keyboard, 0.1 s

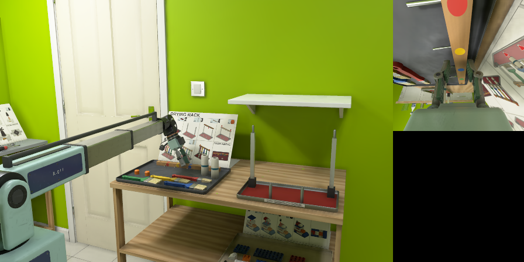R -69 503 1711, 41 89 -18, 41 0 91, 36. Base. Camera 1337, 0 19 98, 100 2 0

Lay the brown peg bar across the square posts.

> f2
